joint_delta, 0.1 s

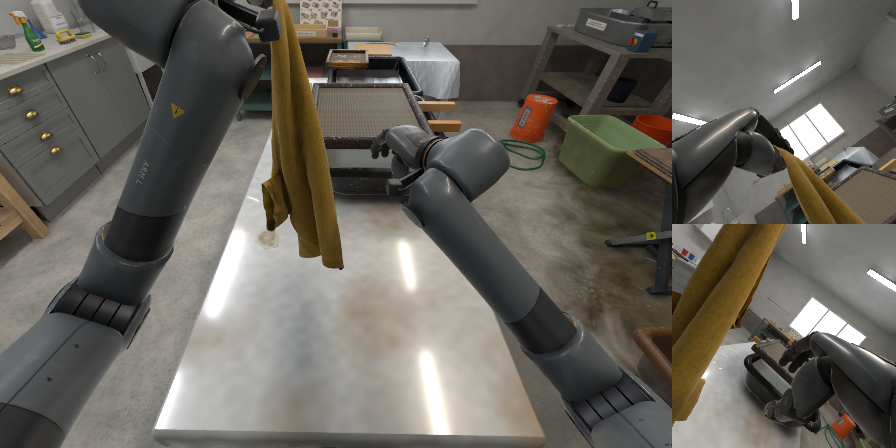R joints 32 30 -24 119 14 -68 32, 644 -96 1106, 48 15 -86, 83 25 51, 57, tips 17 10 124, 27 83 125, 6 84 125, -16 83 121. L joints 55 25 -16 116 6 -69 34, 643 84 1375, 82 -21 -53, -52 12 -85, 0, tips 16 -46 123, 24 -56 126, 6 -45 124, -13 -47 121. Torso joints 661. Base. Head 0 42. Camera 134 0 1422, 74 0 -67, 0 -100 0

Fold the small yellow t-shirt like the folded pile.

R500500500500500500500501t500499500i500500500m500500500r500501500 Lt507465480i498528487m500508495r500500500 B500500500
